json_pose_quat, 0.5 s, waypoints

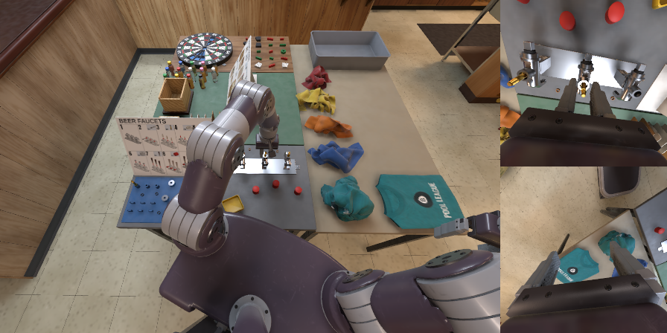R 323 -433 360, 0 0 -100, 0 100 0, 94. L 509 183 125, 1 0 -100, -41 91 0, 28. Base. Head 25 60. Camera 3 27 921, 45 21 -87, 42 -91 0
{"right": {"position": [0.323, -0.433, 0.360], "rotation": [0.001, 0.000, -1.000, -0.001], "gripper": 0.094}, "left": {"position": [0.509, 0.183, 0.125], "rotation": [0.005, -0.207, 0.978, -0.001], "gripper": 0.028}, "base": [0.000, 0.000, 0.000], "head": [0.435, 1.049]}

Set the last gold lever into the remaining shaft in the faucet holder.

{"right": {"position": [0.323, -0.434, 0.360], "rotation": [0.000, 0.000, -1.000, 0.000]}, "left": {"position": [0.506, 0.183, 0.142], "rotation": [0.005, -0.207, 0.978, -0.002]}}
